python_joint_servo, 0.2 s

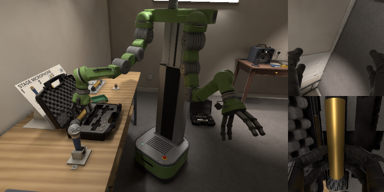R joints -9 45 14 42 31 -118 -78, 690 -139 68, 11 -14 -98, -57 80 -17, 26, tips 18 -20 146, 18 21 146, -18 21 146, -18 -20 146. L joints 52 4 17 115 146 109 155, 407 612 173, 45 56 -70, -28 -65 -70, 126, tips 18 74 147, 18 -74 147, -18 -74 147, -18 74 147. Torso joints 644. Base. Camera 1061 648 590, -69 -58 -44, -66 76 3
right.servo_j([-0.157, 0.783, 0.247, 0.729, 0.538, -2.053, -1.364])
right.gripper.move(0.026)
right.move_thumb(0.018, -0.020, 0.146)
right.move_index(0.018, 0.021, 0.146)
right.move_middle(-0.018, 0.021, 0.146)
right.move_ring(-0.018, -0.020, 0.146)
left.servo_j([0.910, 0.074, 0.289, 2.000, 2.543, 1.896, 2.710])
left.gripper.move(0.126)
left.move_thumb(0.018, 0.074, 0.147)
left.move_index(0.018, -0.074, 0.147)
left.move_middle(-0.018, -0.074, 0.147)
left.move_ring(-0.018, 0.074, 0.147)
torso.move(0.644)
base.move(0.000, 0.000, 0.000)

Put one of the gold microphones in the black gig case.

right.servo_j([-0.157, 0.782, 0.247, 0.730, 0.537, -2.053, -1.364])
right.gripper.move(0.011)
right.move_thumb(0.018, -0.013, 0.144)
right.move_index(0.018, 0.011, 0.142)
right.move_middle(-0.018, 0.011, 0.143)
right.move_ring(-0.018, -0.011, 0.143)
